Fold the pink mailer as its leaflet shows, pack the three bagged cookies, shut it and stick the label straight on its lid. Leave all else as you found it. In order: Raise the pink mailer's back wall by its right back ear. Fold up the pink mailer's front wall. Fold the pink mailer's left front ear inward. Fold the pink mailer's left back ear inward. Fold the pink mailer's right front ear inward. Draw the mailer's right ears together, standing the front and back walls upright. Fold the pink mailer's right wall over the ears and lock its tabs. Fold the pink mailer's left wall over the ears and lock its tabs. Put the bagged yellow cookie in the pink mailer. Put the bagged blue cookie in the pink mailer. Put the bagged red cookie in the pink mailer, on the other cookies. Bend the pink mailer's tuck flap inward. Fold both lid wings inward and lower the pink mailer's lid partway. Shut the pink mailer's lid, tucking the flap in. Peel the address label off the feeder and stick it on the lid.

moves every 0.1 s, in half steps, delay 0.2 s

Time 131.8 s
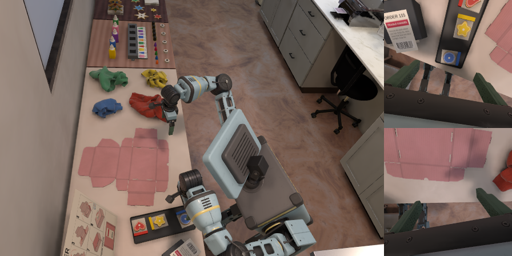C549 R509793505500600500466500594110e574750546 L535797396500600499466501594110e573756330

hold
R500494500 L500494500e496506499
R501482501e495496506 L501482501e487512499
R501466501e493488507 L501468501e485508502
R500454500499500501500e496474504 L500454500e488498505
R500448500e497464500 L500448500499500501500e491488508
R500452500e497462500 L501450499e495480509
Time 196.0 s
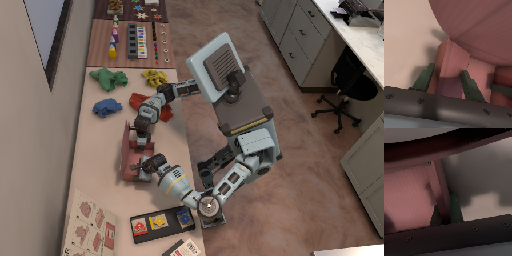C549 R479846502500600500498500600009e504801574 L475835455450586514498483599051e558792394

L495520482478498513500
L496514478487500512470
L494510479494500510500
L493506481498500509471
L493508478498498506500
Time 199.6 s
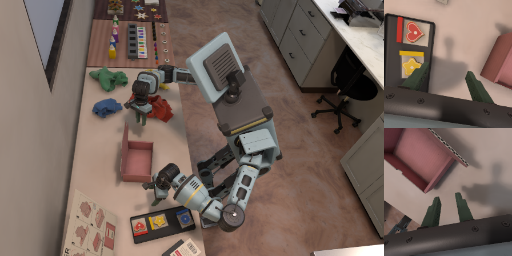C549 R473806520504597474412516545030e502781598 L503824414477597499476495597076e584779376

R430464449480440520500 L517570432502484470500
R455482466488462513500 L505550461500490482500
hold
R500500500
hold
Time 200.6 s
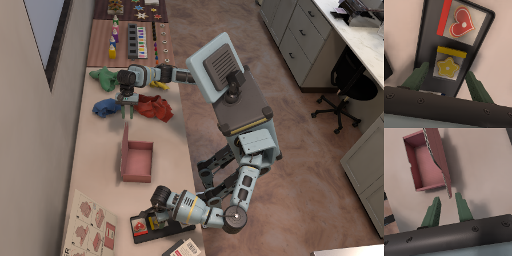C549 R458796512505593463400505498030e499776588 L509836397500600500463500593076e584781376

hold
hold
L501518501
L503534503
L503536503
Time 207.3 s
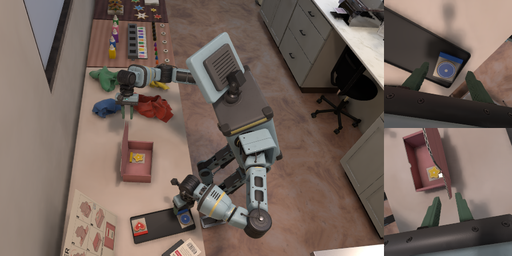C549 R458796512505593463400505498030e499776588 L539833405500600500589500546075e609775371

hold
L499500501
L499500501
hold
L499498501
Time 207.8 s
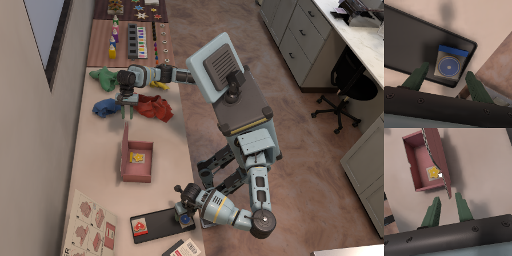C549 R458796512505593463400505498030e499776588 L540836403500600500591500542075e611775371

hold
hold
hold
L502516504
L505532507500502500500
L505534507
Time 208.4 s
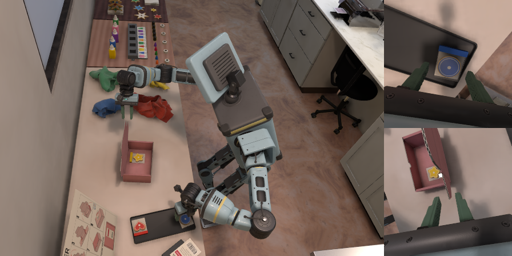C549 R458796512505593463400505498030e499776588 L540837403500600500591500542075e610775371

L501526501500500500483
L500518500
hold
L500504500
hold
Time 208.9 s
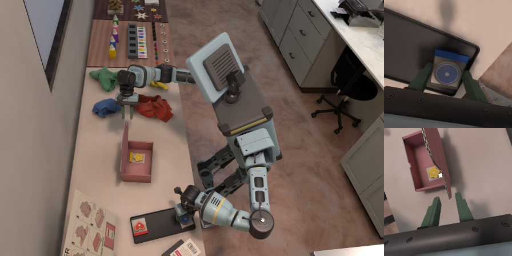C549 R458796512505593463400505498030e499776588 L541842404500600500591500542061e610777371

hold
L500492500
L500476500500502500500
L496434507500508500500
L490404518500514500500
L458412527500516500500e446488500
L420444530500516500500
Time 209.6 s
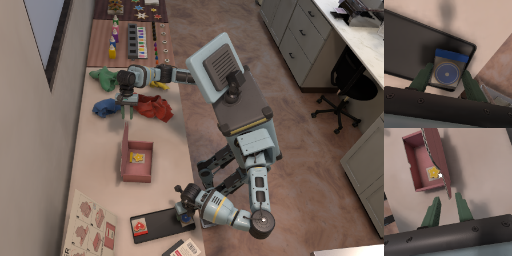C549 R458796512505593463400505498030e499776588 L540833405500600500592500538060e609775371

L394472532500518500500
L386488532500518500500
L384492534500518500500
L384494534500518500500e388502542
L383494533500518500500e391496551
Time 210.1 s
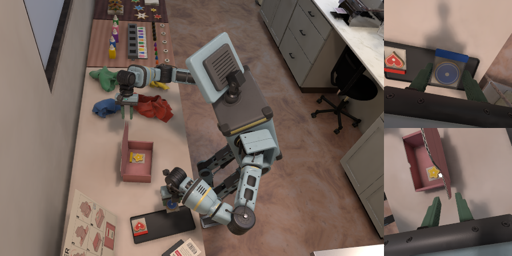C549 R458796512505593463400505498030e499776588 L514821415500600500598500521060e580777377

L383494533499516501500e397496559
L386494538499516501500e405494565
L395494549499516501500
L427496574500510503500
L458496602500504503500
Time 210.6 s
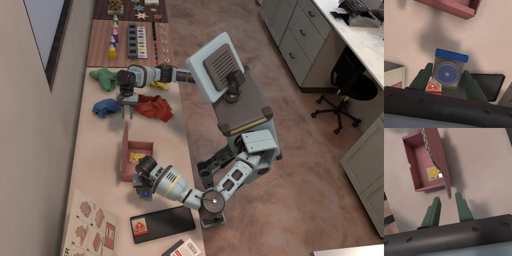C549 R458796512505593463400505498030e499776588 L484820427501600500600499505060e553775395

L479496615
L486500618e454496558
L487516614
L485534599
L485572559
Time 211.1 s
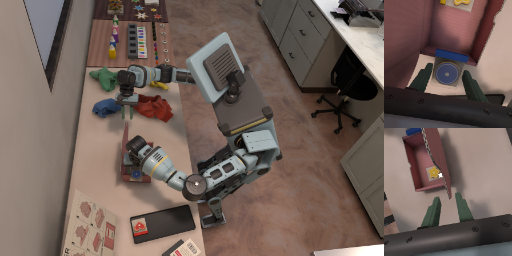C549 R458796512505593463400505498030e499776588 L478819454500600500600500503060e540775412

L487600521
L493592499
L499562499
L500536500
L500524500
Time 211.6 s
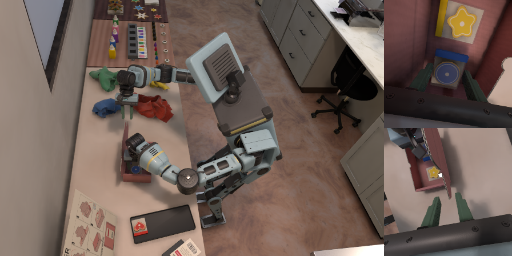C549 R458796512505593463400505498030e499776588 L475839464500600500600500504060e537786419

hold
L500506497
hold
hold
L501504499499500499511
L501502499
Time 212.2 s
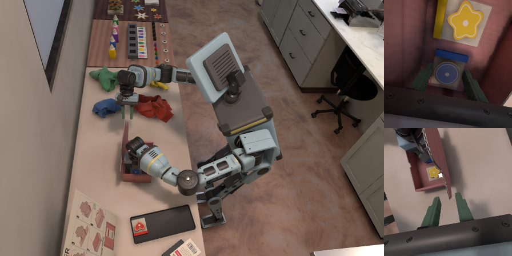C549 R458796512505593463400505498030e499776588 L475843465500600500600500504060e537787419

L499490499500500500500e500488497
L501470499e501480493
L508430499e501464487
L514398493e504454480
L516406458e515454462
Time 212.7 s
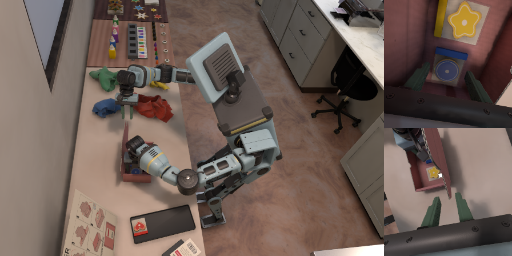C549 R458796512505593463400505498030e499776588 L476836464500600500600500504071e537783418

L518434417500498500504
L514470387500494500500
L511492376500490500500
L514504373501488499500
L518506374501486499500e551496446
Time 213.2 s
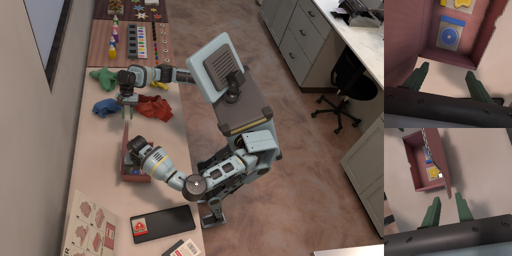C549 R458796512505593463400505498030e499776588 L479821442500600500600500508075e545776403

L525508372500484500500
L529510376497486500500
L532518376499486499500
L531526381500484500500
L523554395500484500500
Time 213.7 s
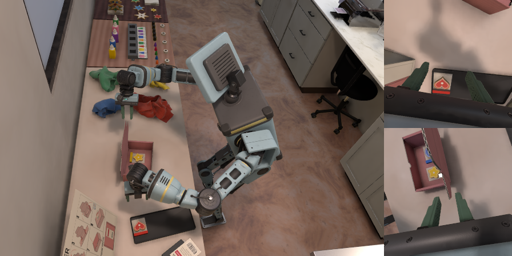C549 R458796512505593463400505498030e499776588 L485824404500600500597500523075e559777390

L513574416500486500500e522520487
L506554451
L502518483
hold
hold
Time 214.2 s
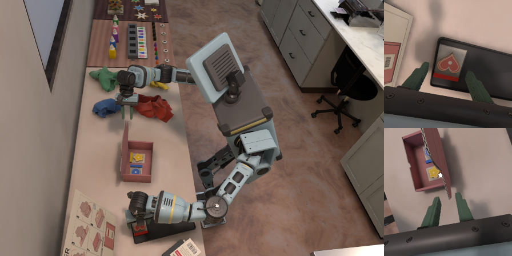C549 R458796512505593463400505498030e499776588 L487836389500600501595500530075e565780386

hold
hold
L500518506
L501534508
L500534506
L499524501499500501483
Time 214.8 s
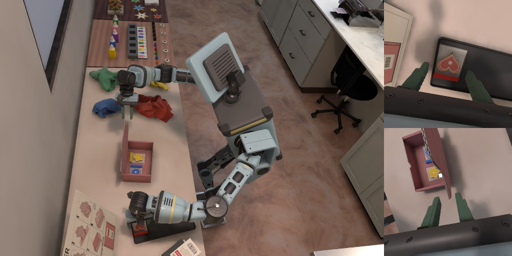C549 R458796512505593463400505498030e499776588 L488838390500600500595500530075e565782386

L499516501
L500508500500500500500
hold
L500502500
hold
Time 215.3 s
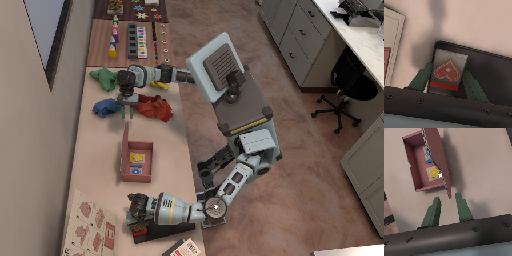C549 R458796512505593463400505498030e499776588 L488843390500600500595500530061e565784387

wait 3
L500490500
L499474501
L499436507500506500500
L498408520500512500500
L490410547500514500500
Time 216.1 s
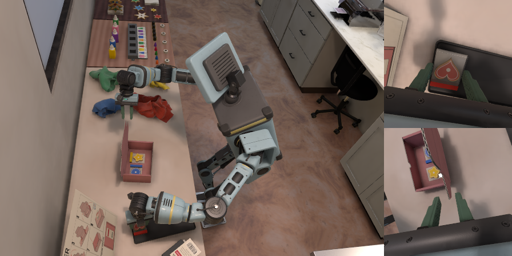C549 R458796512505593463400505498030e499776588 L487836391500600500596500529060e565781386

L481436576500512500500e473472516
L473464597500512500500e462480525
L471482605501514499500
L471490611501514499500
L474490611500512500500
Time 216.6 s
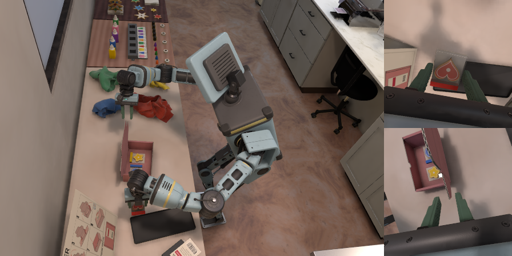C549 R458796512505593463400505498030e499776588 L483821412500600500599500516060e557775391

L478492612500512500500
L484496611500514500500
L487498614500510500500e458496548
L488498613500506500500e455492554
L488496613
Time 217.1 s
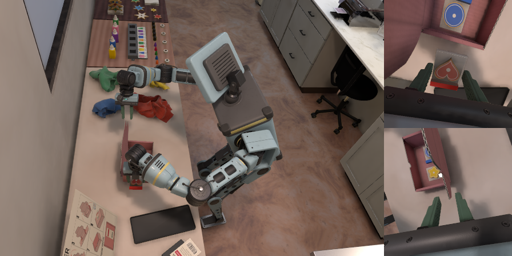C549 R458796512505593463400505498030e499776588 L478819445500600500600500505060e545775404

L488498613
L488508610
L489522600
L486558565
L483588528e493538529
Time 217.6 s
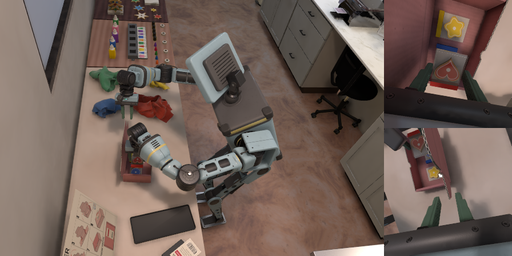C549 R458796512505593463400505498030e499776588 L476822474500600500600500504060e534776422

L490584505e501534511
L497560500
L501540499
L501524499
hold
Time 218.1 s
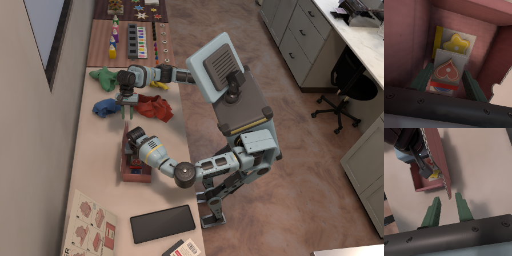C549 R458796512505593463400505498030e499776588 L475839476500600500600500504060e534785426

hold
L500502500
hold
L500502500500500500511
hold
L500498500
L500488500
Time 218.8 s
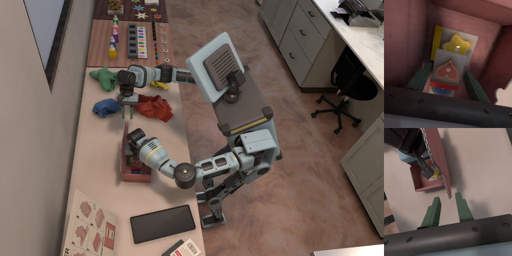C549 R458796512505593463400505498030e499776588 L475840476500600500600500504071e534785426

L501472499
L507436493
L512400487503500500500
L513386479511500499500
L512386468521500500465e517452454
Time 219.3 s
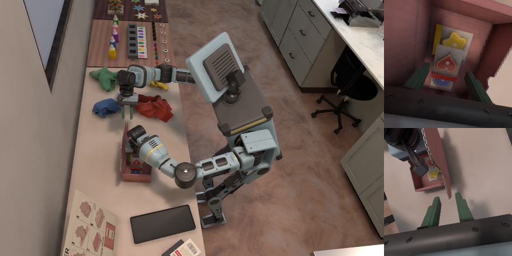C549 R458796512505593463400505498030e499776588 L476824474500600502600500504071e534780423

L507390458528500501500
L503394452533500502500
L501396448534500501500
L498396448534500501500
L479400452534500501500
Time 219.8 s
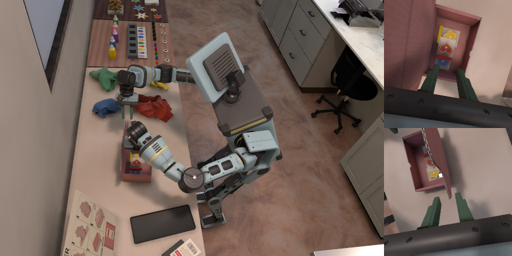C549 R458796512505593463400505498030e499776588 L477794461500596529600499504036e540770411

L461412457533500502500
L457446476524500500500
L461476490514500499500
L466492496510500501500
L466492496510500501500
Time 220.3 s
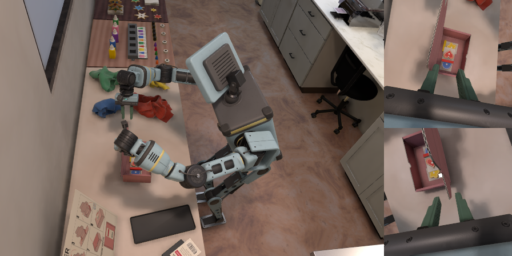C549 R458796512505593463400505498030e499776588 L468779454500587549600498503036e538762415

L466492496510498501500
L466490496509498502500
L471492496507500501500
hold
R500500500
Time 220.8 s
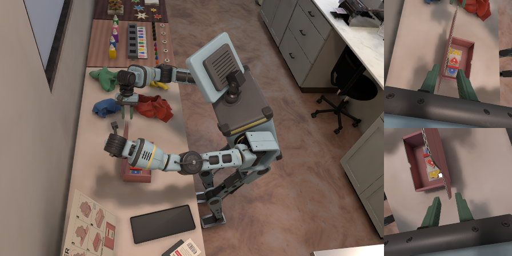C549 R458796512505593463400505498030e499776588 L460776453500582557600498503036e533754429

hold
hold
hold
R499518492500498503500 L497528524
R500534482499498507496 L496554544500500500494
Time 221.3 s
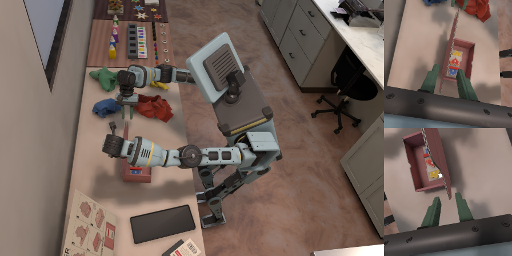C549 R458796512505593463400505498030e499776588 L459776453500582557600498503036e533754430

R501544477 L496562547
R499538483500500503481 L498548538500500500479e502536486
R501524490 L499532526
R500510497500500500488 L501514508500500503484
L501504501500500516500
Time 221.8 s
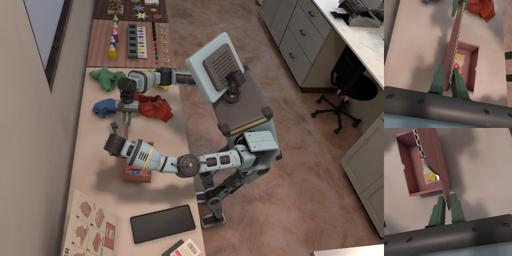C549 R458805508502593463400501497003e500781587 L459789463500582557600498503003e533765425

L504502498499498531500
L507504498497498543500
L507506498497500548500
L508506499497500551500
L507510498498500560500e562550430
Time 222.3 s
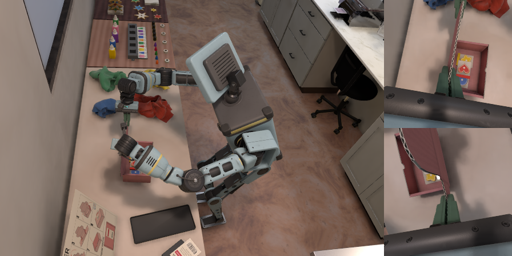C549 R458805508502593463400501497002e500781586 L461789464472578556595531503002e541775409

L507512498496498571500
L508516497495498578500
L508520497494498588500
L505522497494500594500
L503524497493500593500
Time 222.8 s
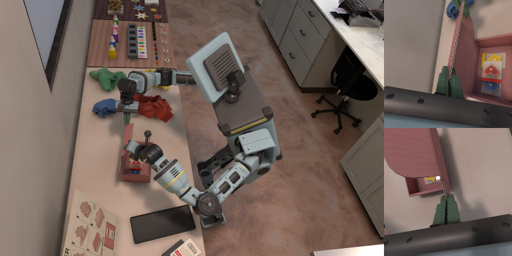C549 R458805508502593463400501497002e500781586 L464791464431547555557582502002e561792391

L501524499493500587500
L500522500495500575500
L499518499495500557500
L497510500497500524500
L497502500499500486500
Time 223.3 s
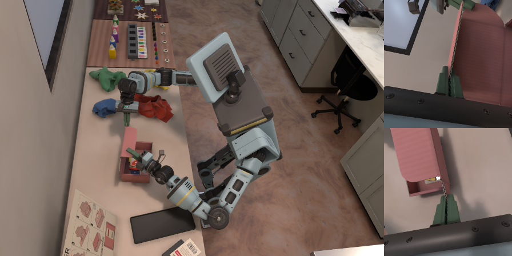C549 R458805508502593463400501497002e500781587 L465795464417486554483599500002e576816394

L494494500503500449500
L493488499505500422500
L491486498506498409500
L490488496507496407510
L490492496505496422506
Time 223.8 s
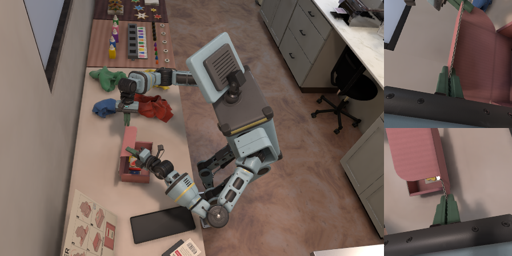C549 R458805508502593462400501497002e500781587 L465792464422529556535594500002e568795388

L491492498505496440522
L497492495504498466500
L501492487502500489514
L505494470
L507494450500500500500
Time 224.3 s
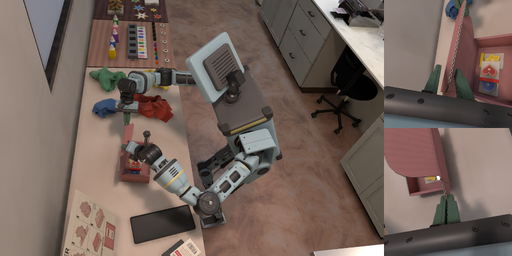C549 R458805508502593462400501497002e500781587 L464791462443560556573568502030e557783393

L506496439497498482500
L506498439495498458500
L502498446491498444500
L497506452488496438500
L493510459488494441500
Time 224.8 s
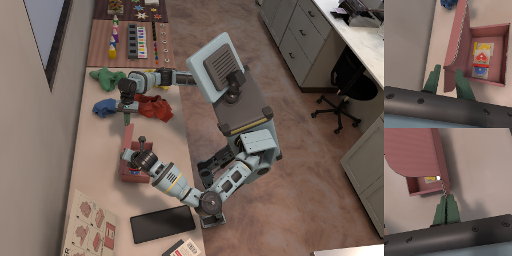C549 R458805508502593462400501497002e500781587 L465790447459575552588547501030e554777394

L490512475490496457500
L488514487490496469500
L485516490488496474500
L485516490488496474500
L487516491490496475500
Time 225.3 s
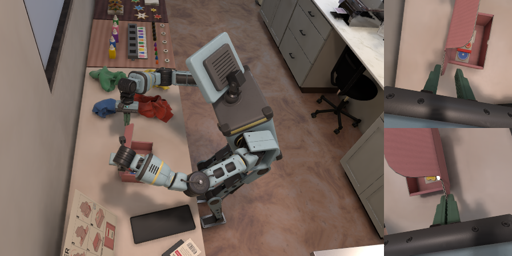C549 R458805508502593462400501497002e500781587 L462793441490590542599510502030e541766410

L493510493495496485500
L497504497498498493500
hold
L499500499
hold
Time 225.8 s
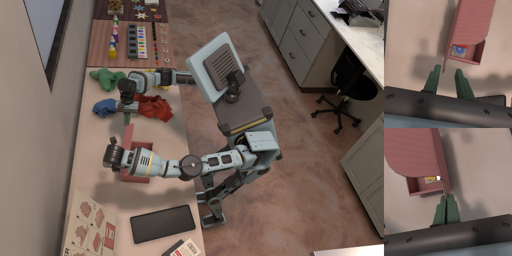C549 R458805508502593462400501497002e500781587 L460795440501593538600498503030e535761422

R500502500500500500507 L497502500
L493516505500502503500
L489532512500504503497
L490540515
L494540516499502501497
L499526510
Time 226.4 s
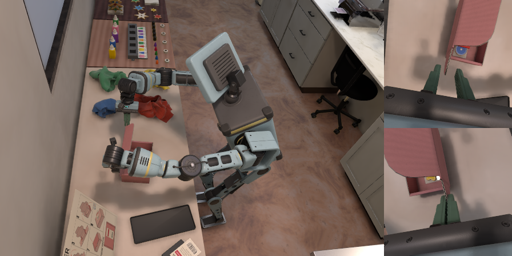C549 R458805508502593462400501497002e500781587 L458801442500593538600499502027e534764423

L500512503500500500497
hold
L499502501500500500497
hold
L500500500500500500497
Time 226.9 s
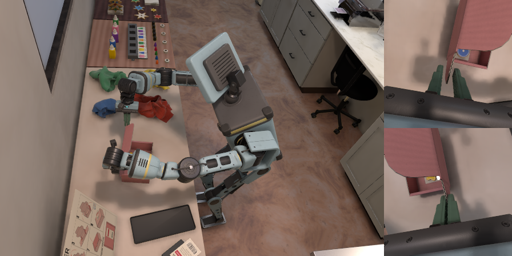C549 R458805508502593462400501497002e500781587 L458804443500593537600499501018e534767422

hold
L500500500500500500497
hold
L500500500500500500497
hold
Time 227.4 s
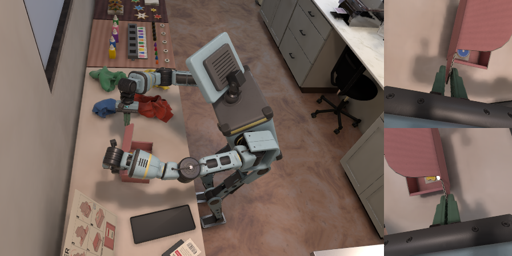C549 R458805508502593462400501497002e500781587 L458804443500593537600499501012e534767422

L500500500500500500497
hold
R500502500501502499500 L500500500500498500500
R503502500500520500500 L503500500500482500500
R508502499501542501500 L510500501500462500500e530514439
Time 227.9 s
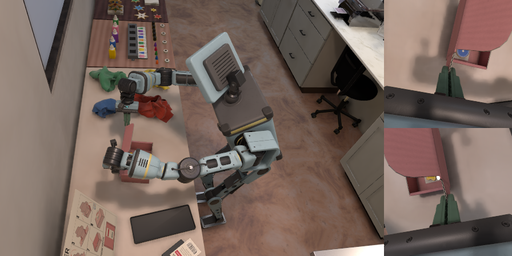C549 R458805508502593462400501497002e500781587 L458804443500593537600499501003e534767422

R517502496501560496500e504504522 L517500505502444494500
R522502493498572487500 L523500507506430487500
R523504489492578482500 L522500514509424484500
R523504486488578481507 L522502517513420482500
R522504482483578483500 L518502522519420485500
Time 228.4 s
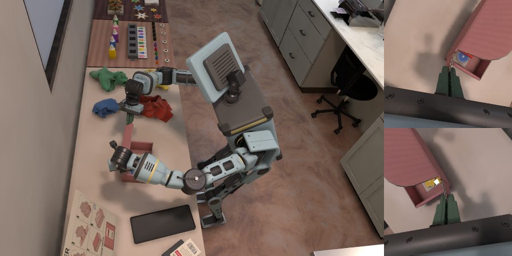C549 R462805507489593464410506544003e501783591 L462804444488593536589494546003e543771406

R517504478482580484507 L514502523522420487507e532514464
R514506475478580489507 L512504526524422491507
R511508475476578494507 L512504526527424497507
R511508478475570502507e504524493 L510506525527430503507
R512510481476560506507e505524491 L510508522525440508507
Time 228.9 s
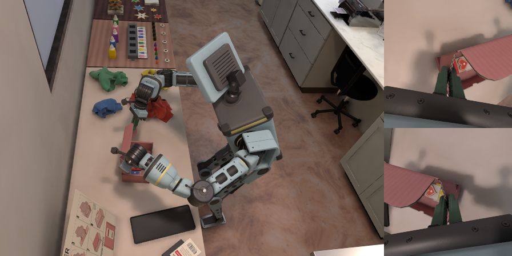C549 R467805501472589464463525590007e501788589 L467804450470589535535476591007e551775396

R516518488477538517507e510534506 L516516515522464517507
R525526496476516527507e516544530 L526524507521486527507
R534536501478500534500 L536534502522502533507
R537544503479490535507 L540544500521510537507
R533552505479486535507 L537552498518514537507
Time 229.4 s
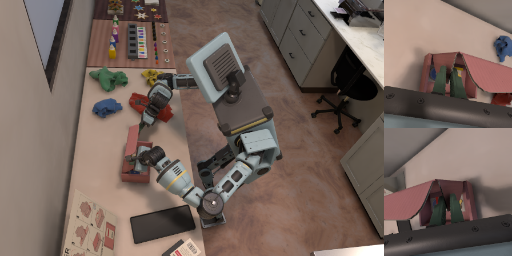C549 R474808497443570458486543589011e504797593 L474807454442571541511457590011e566784386

R529556504482484535507 L531556495515518535507
R524556506488480535507 L525556493508520536500e566528483
R519552506494480534507 L519554490502520537507
R510536506497486524500 L511536491501512523500
R503518505499494510507 L502520491501504508507
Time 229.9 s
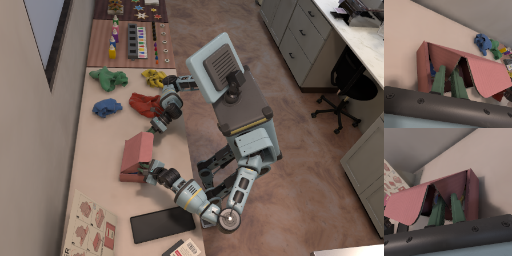C549 R482820497433545441460545580014e515811607 L483819454432545557539456581014e585794379

L497506492501500501500
hold
hold
R500500500500500500500
hold
